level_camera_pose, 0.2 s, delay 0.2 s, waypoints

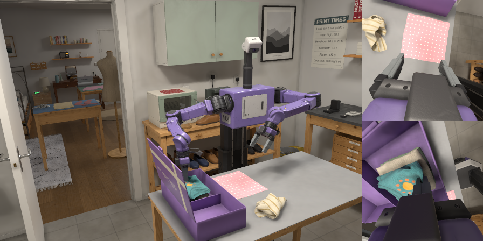R -10 698 1350, 4 100 -9, -15 9 99, 5. L 401 586 1457, -52 82 -24, -42 0 91, 93. Base. Camera 786, -1 27 96, 100 5 0
R497675587504600491485509599005 L600647614448582476458500591093 B500500500

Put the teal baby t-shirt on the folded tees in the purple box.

R497676589502600495497506600005 L600646614448582476458500591093
